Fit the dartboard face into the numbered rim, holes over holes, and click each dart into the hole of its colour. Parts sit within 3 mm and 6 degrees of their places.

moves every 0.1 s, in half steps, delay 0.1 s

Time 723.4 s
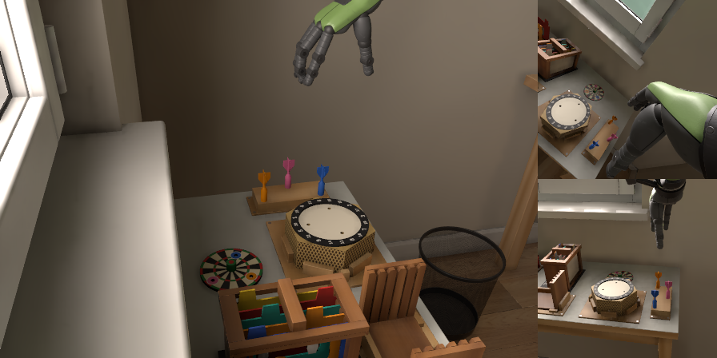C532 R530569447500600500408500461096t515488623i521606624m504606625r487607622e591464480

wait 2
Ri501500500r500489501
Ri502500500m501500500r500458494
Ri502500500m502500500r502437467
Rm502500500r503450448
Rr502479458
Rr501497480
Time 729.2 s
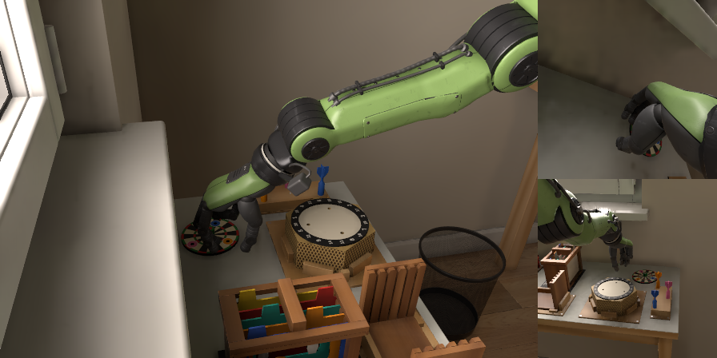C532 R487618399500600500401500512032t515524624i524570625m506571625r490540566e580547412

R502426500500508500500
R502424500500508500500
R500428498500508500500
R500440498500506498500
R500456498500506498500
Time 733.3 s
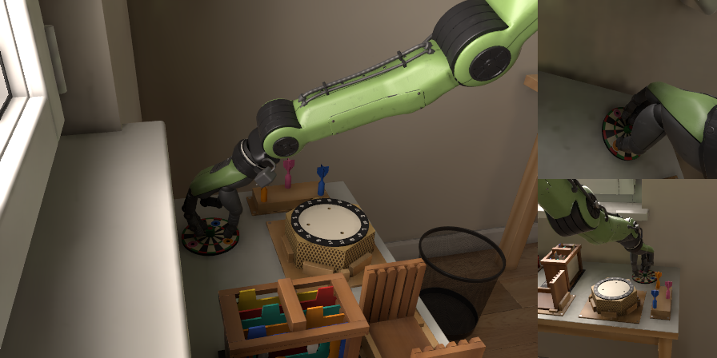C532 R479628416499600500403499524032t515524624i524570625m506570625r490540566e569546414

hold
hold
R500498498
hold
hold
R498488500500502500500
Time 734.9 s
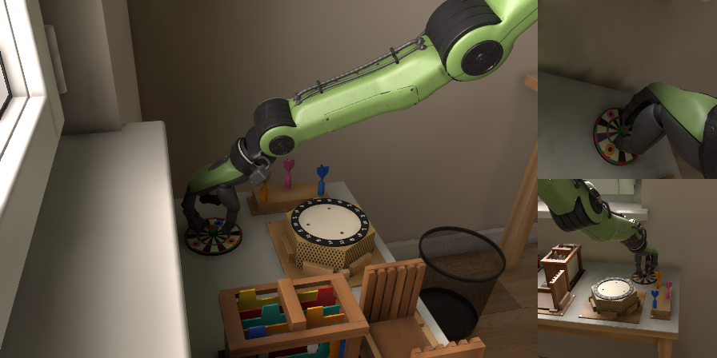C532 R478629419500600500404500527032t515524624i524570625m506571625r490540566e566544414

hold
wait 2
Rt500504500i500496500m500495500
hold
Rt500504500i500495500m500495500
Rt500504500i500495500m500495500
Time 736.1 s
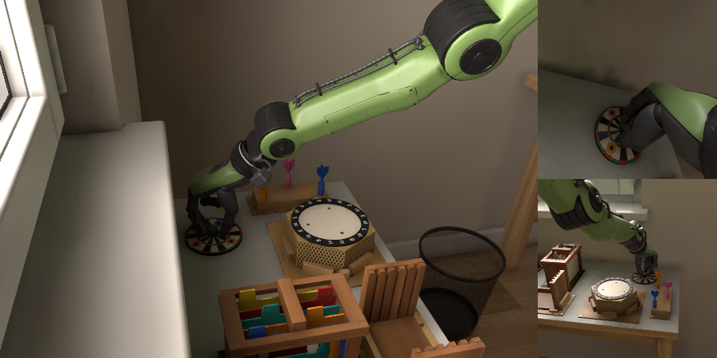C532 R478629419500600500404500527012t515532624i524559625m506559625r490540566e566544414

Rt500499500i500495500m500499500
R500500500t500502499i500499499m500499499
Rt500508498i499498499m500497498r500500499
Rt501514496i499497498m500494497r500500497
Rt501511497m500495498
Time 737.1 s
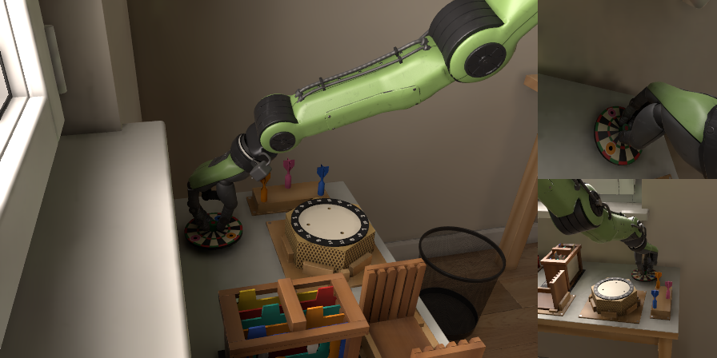C532 R478625419500600500404500528008t515534624i524556625m506557625r490540561e569546416

R527438494500508500500t501511497r500501497
R541450493t501512496i499494498m500494497
R553466491t501513496m500493497r500501498
R569484487500498500500t501513496r500501499
R583494484500496500500r500501499
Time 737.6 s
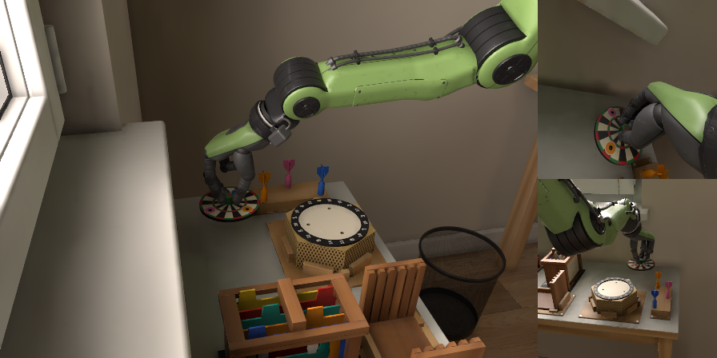C532 R489611418499600500405499532007t515534624i524556625m506557625r490541557e587552426

R593500484500492500500i498494498r500501499
R597500483500490500500
R594502482500488500500
R586502483500488500500
R572504484500488498500
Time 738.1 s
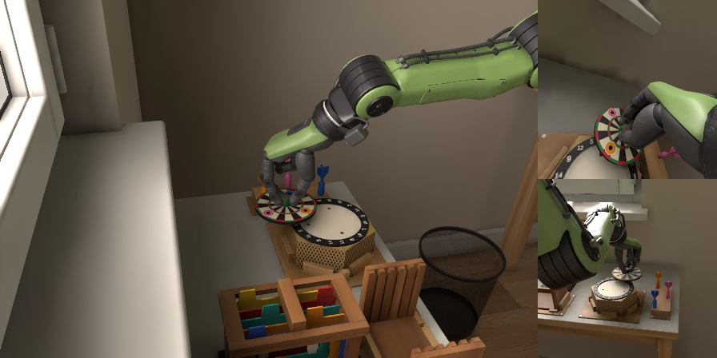C532 R513610415499600500403499524007t515534624i523556625m506557626r490542556e609553435

R561506487500488498500
R547510490500490500500
R531512493500492500500
R517512494
R507506496500498500500
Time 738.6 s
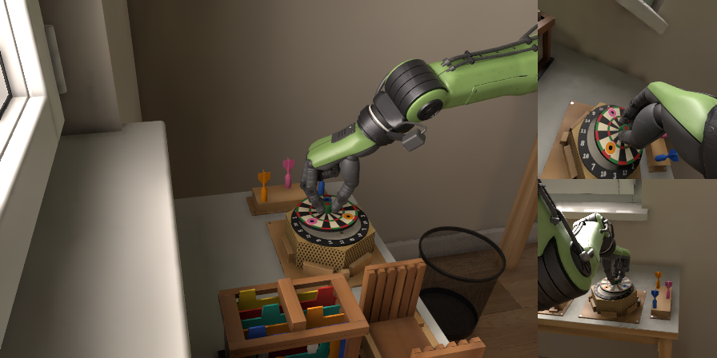C532 R526612413499600500401499515007t515534624i523556625m506557626r490542556e619552437

R502502498
hold
hold
hold
R501502496
R501502494500500498500
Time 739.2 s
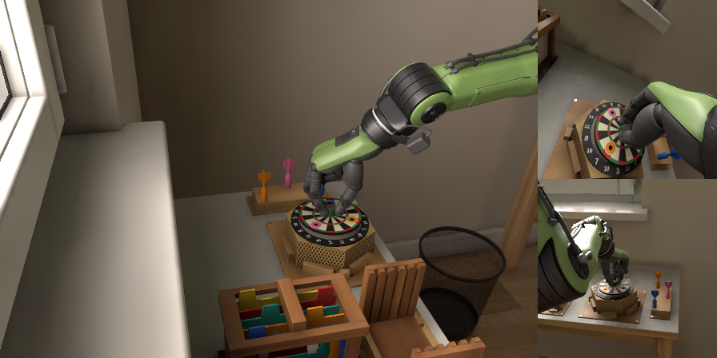C532 R527613412500600500401500514007t515534624i523556625m506557626r490542556e619552437

R501504496
R500506498
R498506500
R496504501
R498504500
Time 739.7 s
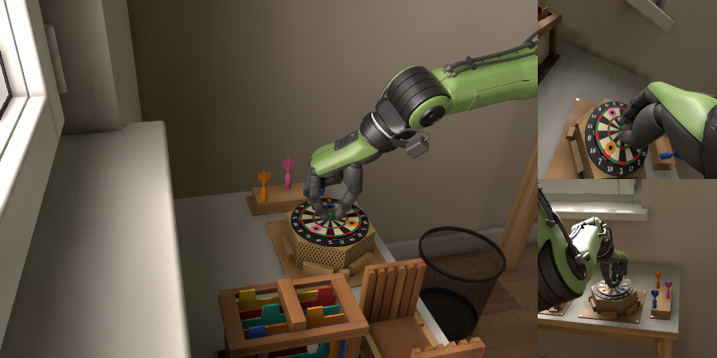C532 R526614412500600499401500515007t515534624i523556625m506557626r490542556e619553436

R500506500
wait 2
Rt500510497i499495498m500495497r500501500
R500502500t500503499i500498499m500498499r500501500
Rt500499500i500501500m500501500r500499500
Rt500498500i500502500m500502500r500499500
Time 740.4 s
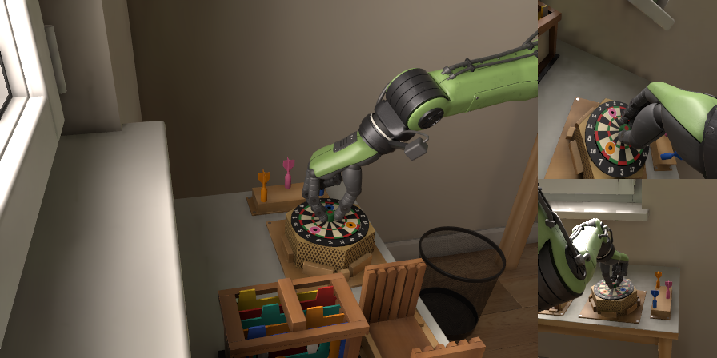C532 R526615412500600499401500514008t515533624i524556625m506557625r490543556e619553436

Rt500497500i500504500m500504500
Rt500496500i500504500m500505500
Rt500490500i500511500m500513500r500499504
Rt500489500m500511500r500499505
Rt500490500m500509500r500500507
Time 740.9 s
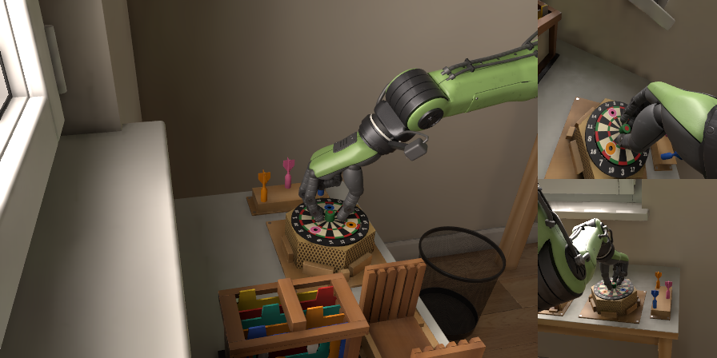C532 R526615412500600499401501514029t515523624i524567625m506569625r490541559e618553435

Rt500497500r500499506
R500498500t500503500
R500488500t500505500r500499502
R498476502500504500500m500498500r500500501
R496474511500508500500m500497500r500500501
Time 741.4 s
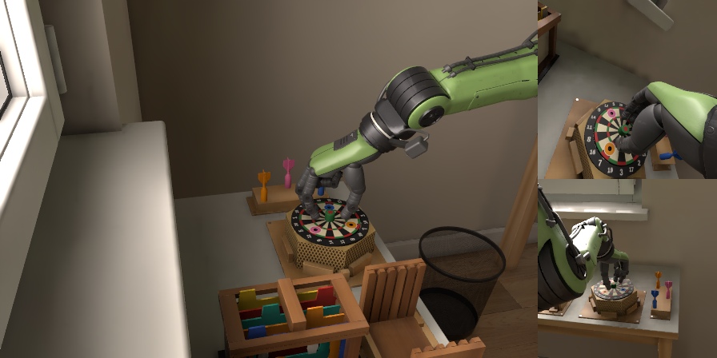C532 R526612412500600500401500516032t515524624i524569625m506572625r490540565e618553436

R491480524500514500500
R483486545500522500500
R476490560500528500500
R472496571500534500500
R472498578500536500500
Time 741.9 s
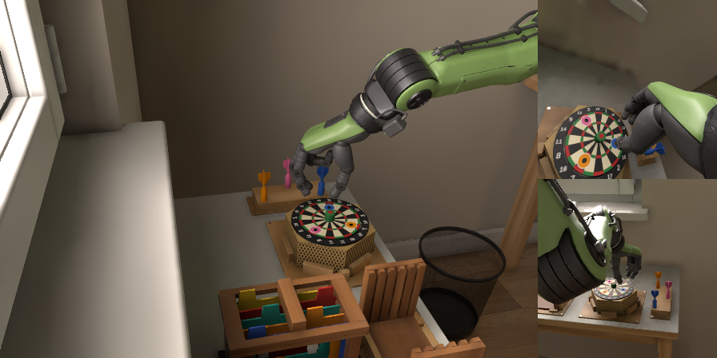C532 R522609422500600499406501533030t515524624i524569625m506570625r490540566e615550442

R472498578500538500500
R473498575502538500500
R474498569502536500500
R476498560500534500500
R481500553500530502500
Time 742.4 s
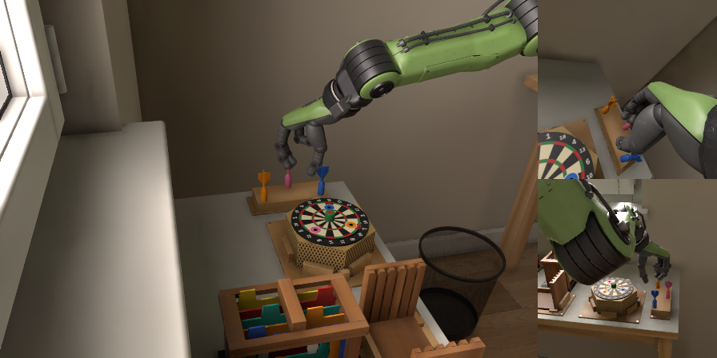C532 R514609443500600499424500565030t515524624i524569625m506570625r490540566e604546447

R485504546500524500500
R487510535502514500500
R489516527
R497530515500494500500
R501542506500484500500m500502502
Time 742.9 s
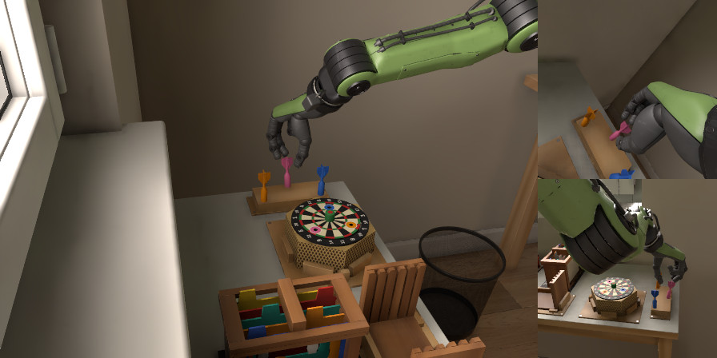C532 R511612451499600500431499572028t515524624i524569625m506565621r490540566e599545447

R504556501500480498500m501505504
R508566500497482497500
R510570500497486497500m501514511
R515572501497490495500m501520516
R516568501
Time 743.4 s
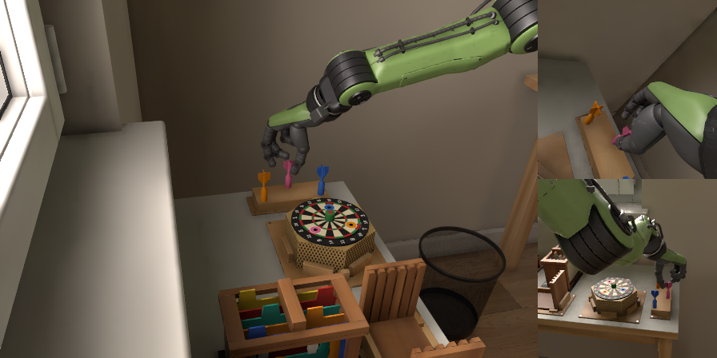C532 R509617451497600502421497561021t515523624i524569625m505551602r490540566e599546446

R493502504500502500500t500505499i500499500m501521523
Rt500509499i500497500m500510508r500500498
R489474498501500504500t500509498i500496499m500496498r500500497
Rt501507498i500496499m500494498r500500497
Rt501505499i500497500m500495499r500500497
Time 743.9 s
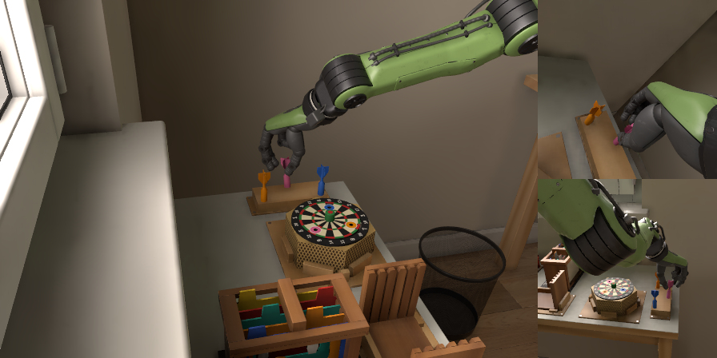C532 R508617452497600502421497562018t516533622i524565624m506567624r490540563e599546446

Rt499491502i500504501m500502501r500500503
hold
hold
hold
hold
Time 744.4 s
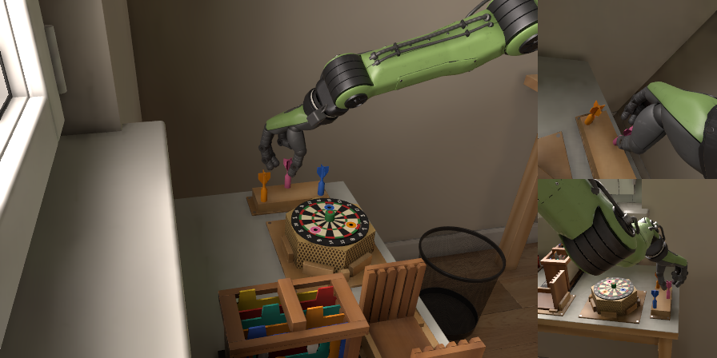C532 R508617452497600501421497562029t514525624i524569625m506569625r490540566e599546446

hold
R501502496
R504502491500500498500
R506502490
R507502494
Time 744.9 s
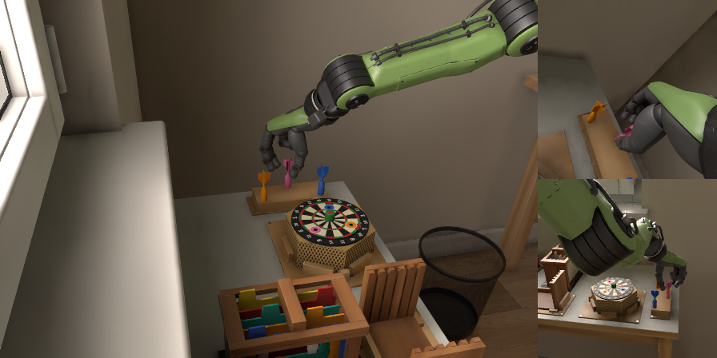C532 R509617451498600501421498562029t514524624i524569625m506569625r490540566e599546446

R508504500500502498500
R507506503498504498500
R507506505498506498500
R507506505
R505508503
